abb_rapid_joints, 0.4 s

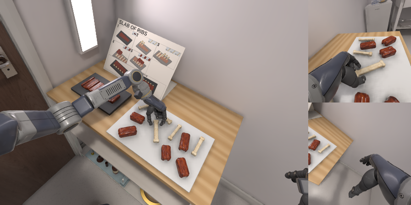R joints 76 71 -47 105 68 -99 12, 445 -390 261, 0 0 -100, 100 0 0, 96, tips 15 -12 123, 21 106 124, 4 106 125, -13 107 122, -28 104 102. L joints 14 50 -35 51 70 -80 -37, 566 45 28, -33 -27 -91, -56 83 -4, 19, tips 15 -23 124, 15 -71 125, 6 -44 74, -10 -40 66, -21 -39 60. Torso joints 528. Base. Camera 155 -128 669, 59 29 -75, 56 -82 12
T_ROB_R: MoveAbsJ [76.0,70.7,-47.5,105.3,67.8,-98.6,12.0], vmax, fine, tool0;
T_ROB_R: g_MoveTo 96.0;
T_ROB_R: Set_thumb [14.9,-12.0,123.1];
T_ROB_R: Set_index [21.1,105.6,124.2];
T_ROB_R: Set_middle [4.0,106.3,125.3];
T_ROB_R: Set_ring [-12.5,106.7,121.6];
T_ROB_R: Set_little [-28.1,104.4,102.2];
T_ROB_L: MoveAbsJ [14.1,50.3,-35.1,50.7,69.7,-80.3,-37.3], vmax, fine, tool0;
T_ROB_L: g_MoveTo 18.7;
T_ROB_L: Set_thumb [15.1,-23.3,124.1];
T_ROB_L: Set_index [14.9,-70.5,125.0];
T_ROB_L: Set_middle [6.5,-43.6,74.4];
T_ROB_L: Set_ring [-9.9,-40.3,66.0];
T_ROB_L: Set_little [-21.3,-39.2,60.0];
Set_torso [527.8];
Set_base [0.0,0.0,0.0];

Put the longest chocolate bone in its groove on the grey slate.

T_ROB_L: MoveAbsJ [14.2,49.9,-35.1,50.6,69.6,-80.0,-37.7], vmax, fine, tool0;
T_ROB_L: g_MoveTo 15.8;
T_ROB_L: Set_thumb [15.1,-26.3,124.1];
T_ROB_L: Set_index [14.9,-67.5,125.0];
T_ROB_L: Set_middle [6.6,-43.5,74.7];
T_ROB_L: Set_ring [-9.9,-40.4,65.9];
T_ROB_L: Set_little [-21.0,-39.3,60.0];
Set_base [0.0,0.2,0.0];
